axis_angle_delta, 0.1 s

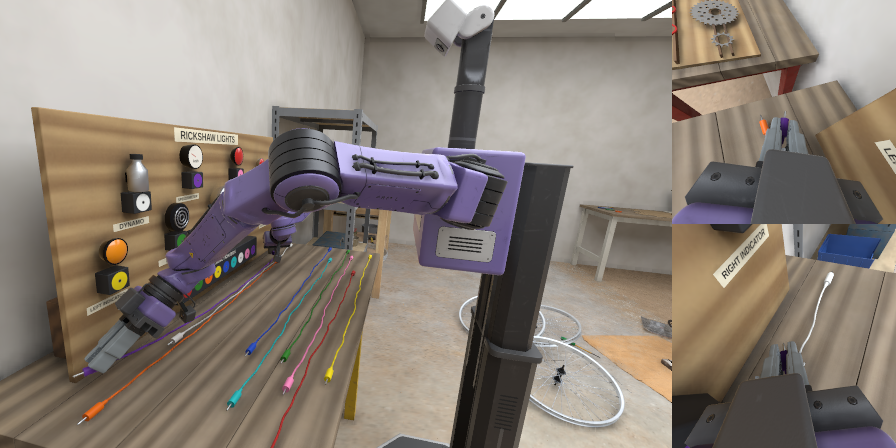R 637 -311 44, 42 -64 -64, -84 -55 0, 12. L 644 433 73, 38 67 -64, 87 -50 0, 12. Base. Camera 191 827 435, 17 -96 -22, -98 -19 6

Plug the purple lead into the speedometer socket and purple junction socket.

right position: -1.0 0.9 1.7; rotation: 0.00 0.00 1.00 7.4; gripper: 0.0
left position: -2.6 -1.3 5.7; rotation: -0.01 0.00 -1.00 7.6; gripper: 0.0
base: 0.0 0.0 0.0
